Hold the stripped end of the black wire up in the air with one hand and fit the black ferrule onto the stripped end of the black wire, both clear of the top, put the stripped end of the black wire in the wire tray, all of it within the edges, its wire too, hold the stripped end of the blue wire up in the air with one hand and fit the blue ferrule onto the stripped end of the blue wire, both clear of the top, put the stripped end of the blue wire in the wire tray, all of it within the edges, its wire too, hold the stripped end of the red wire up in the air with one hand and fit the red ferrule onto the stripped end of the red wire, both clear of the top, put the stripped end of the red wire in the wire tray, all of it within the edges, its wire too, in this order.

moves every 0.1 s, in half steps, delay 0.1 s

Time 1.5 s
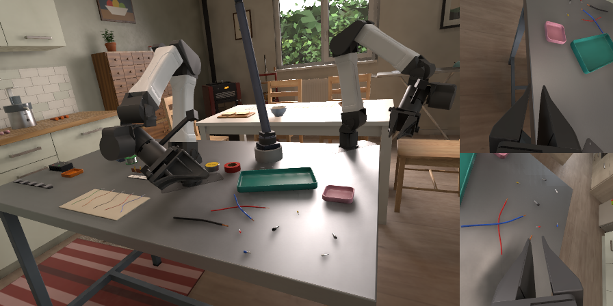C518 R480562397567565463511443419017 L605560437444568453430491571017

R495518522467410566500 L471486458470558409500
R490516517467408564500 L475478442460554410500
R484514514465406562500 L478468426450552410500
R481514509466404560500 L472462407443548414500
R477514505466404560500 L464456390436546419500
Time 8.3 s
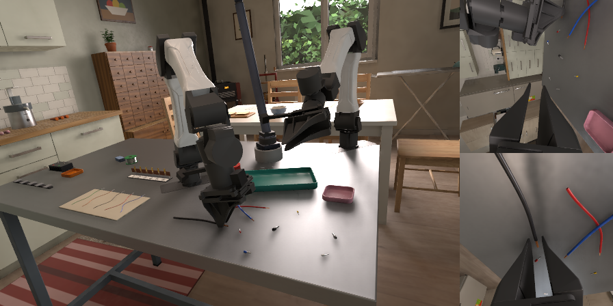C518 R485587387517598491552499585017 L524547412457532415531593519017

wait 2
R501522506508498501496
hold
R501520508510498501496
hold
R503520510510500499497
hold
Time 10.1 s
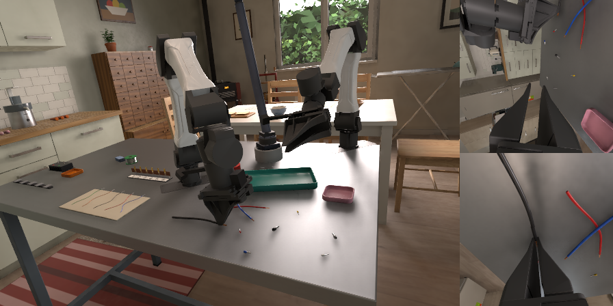C518 R484586389515599494553497585004 L524549413458535417534592522017

R598376554538530461500 L459484472496502499500
R621386559543534453500 L465496473494500501500
R632396566547534450500 L474508480496500499500
R634406567551534450500 L482504485496500499500
R635412561551530450500
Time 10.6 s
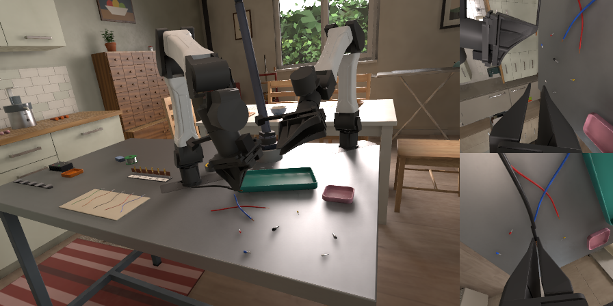C518 R498567393533594504560476576004 L520550410458539418537590524017

R631428548549526454500
R622448537542520461500
R598476533534514472500
R572502532526508483500 L485482490
R547514523517504490500
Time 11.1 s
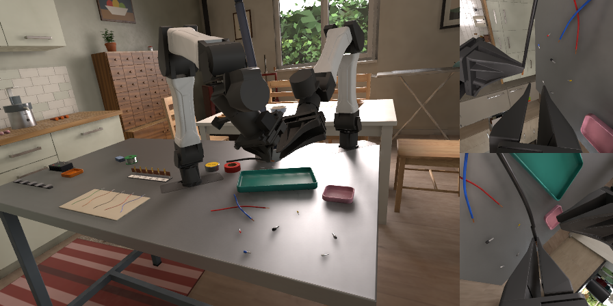C518 R517556401555582518559447560004 L520551410458540418537589524017

R526522518510500497500
R512526514 L485482490
hold
hold
hold
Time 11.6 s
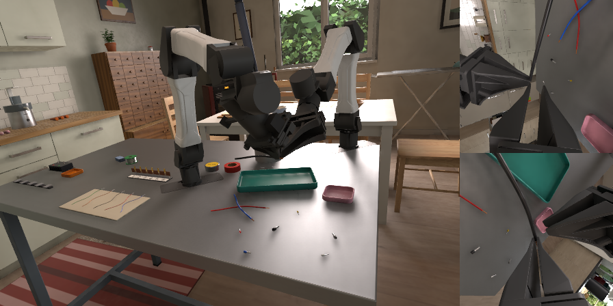C518 R522557404557579522558442557004 L520551410458540418537590524017

L471484494494508511500
L458486498496514518500
L450486499495518524500
L447484501495520524500
L450482499493518523500
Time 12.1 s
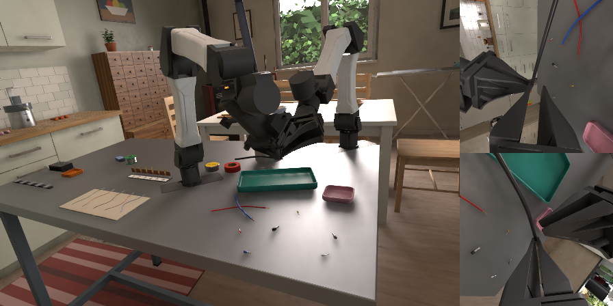C518 R522557404557579522558442557004 L517551410453537420535591522017

L454484500493516521500
L470500496496510512500
L487514494500502502500
L495516495502500498500
L497512496
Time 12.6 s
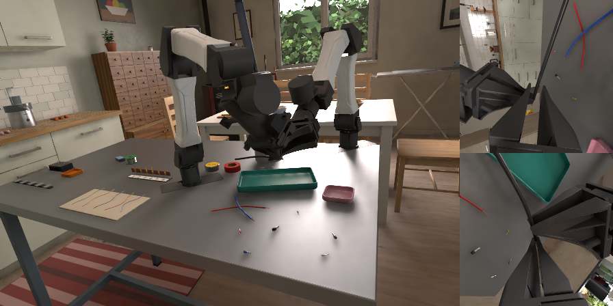C518 R522557404557579522558442557004 L513552410447533422531593519017

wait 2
L497510496500500498496
hold
L497510496500500498496
hold
L496510497500500498497
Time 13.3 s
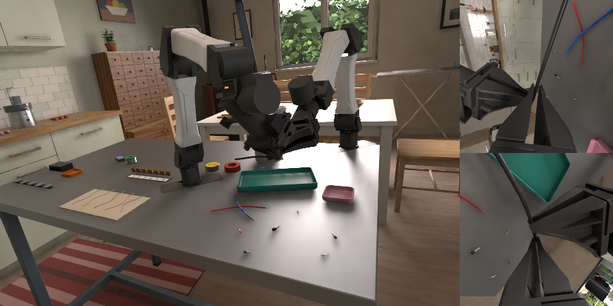C518 R522557404557579522558442557004 L513552410447533422531593519009

hold
hold
hold
L497510496502500498497
hold
hold
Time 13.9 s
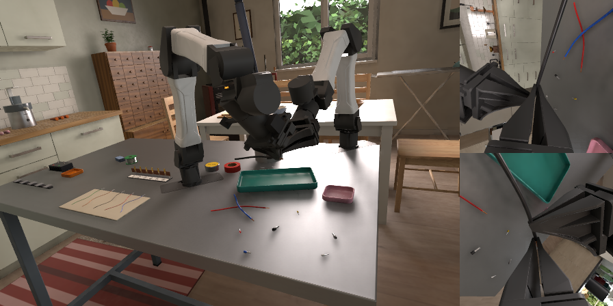C518 R522557404557579522558442557004 L513552410447533422531593519003

R507514507506500501513 L496510497500500498506
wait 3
R505512507 L497508496
R499502506508498501500 L498500498500500500500
R490492503508496503500 L498490498498500502500
R472484498507492509500
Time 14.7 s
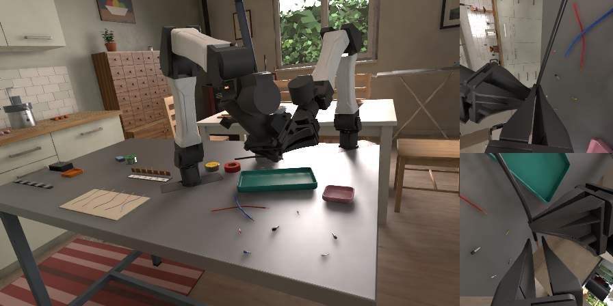C518 R522557404557579522558442557017 L513552410447533422531593519004

R455476490502486516500 L498488498
R443472472485468522500 L498482500496502499500
R433478457470450530500 L500478502496506497500
R435494447457434537500 L505492511500514486500
R439508441448424541500 L509510521504524472500
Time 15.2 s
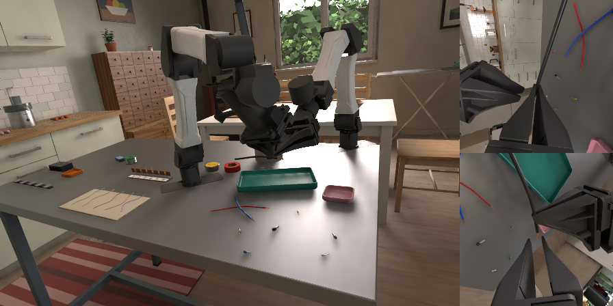C518 R518553401551583523556448564017 L513552410447533422531593518004

R445522442448418543500 L522520529508536457500
R455528445450414544500 L538518533509546445500
R465536443454412544500 L554506535510556441500
R470542437456412544500 L563496539512562443500
R477542434458412545500 L572504546517568446500
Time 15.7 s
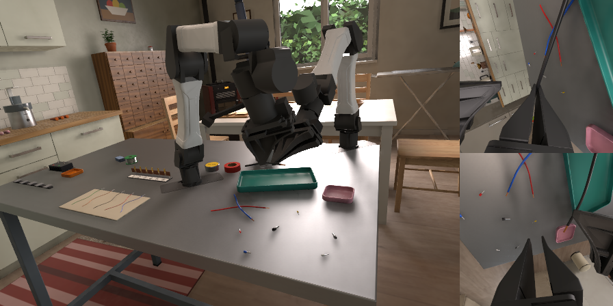C518 R511555392526596512529480593017 L517557412445549432553583517004

R485538429458412545500 L578516553523572449500
R493540428460412545500 L583514560524576457500
R499544429461412547500 L584510566525578465500
R507550432465414550500 L585506570525582477500
R515554431467414552500 L585502572524584487500
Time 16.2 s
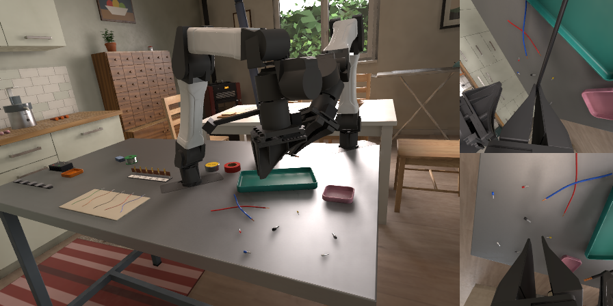C518 R509559383502600496485504599017 L529555415441567455575566499004

R525558433467416550500 L583494570522584499500
R533564438469420548500 L580484563519580511500
R533576450474428545500 L576480549513570522500
R533588466479440539500 L570482532510556528500
R522594485488458529500 L560488516508540527500
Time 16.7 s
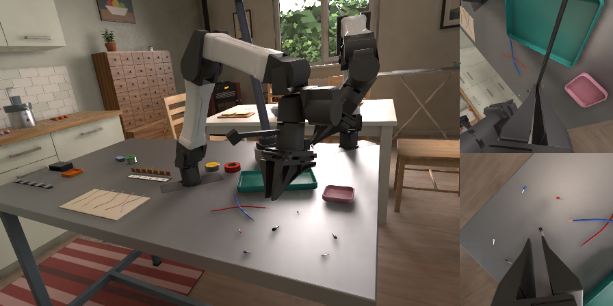C518 R513569376482596477441509581017 L544554421432572486573564475004

R510592501495474522500 L548494502505524523500
R499574510502486514500 L533498494504512517500
R492552513505494511500 L521498491503504508500
R493532509503496508500 L510498489503500504500
L504496488
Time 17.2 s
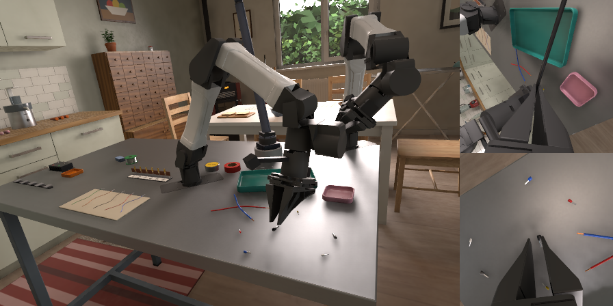C518 R514582376474592472429502570017 L554553422424565497562571468004

hold
hold
R503526504504496503500
R508532503508498501500
R510534503
R509536505
